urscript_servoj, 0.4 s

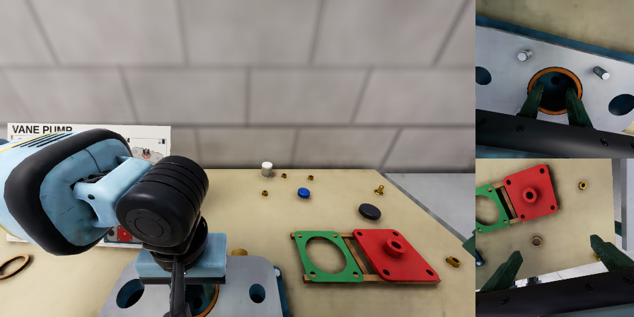R joints 154 79 -89 122 -68 113 -130, 370 -390 184, 0 -1 -100, -5 -100 1, 110. L joints 137 28 -91 126 103 -87 98, 368 72 73, 0 0 -100, 0 100 0, 36. Torso joints 304. Base. Camera 236 0 408, 86 0 -51, 0 -100 0
servoj([2.6911, 1.3846, -1.5598, 2.1253, -1.1896, 1.9694, -2.2705]) # right
rq_move(0) # right
servoj([2.3912, 0.4842, -1.5862, 2.1994, 1.7929, -1.5223, 1.7078]) # left
rq_move(172) # left
set_torso([0.304])
set_base([0.000, 0.000, 0.0000])

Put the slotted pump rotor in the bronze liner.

servoj([2.6923, 1.3848, -1.5590, 2.1241, -1.1890, 1.9707, -2.2715]) # right
servoj([2.4774, 0.6961, -1.5173, 2.2466, 1.9235, -1.6136, 1.5648]) # left
rq_move(162) # left
set_base([0.000, 0.000, 0.0001])
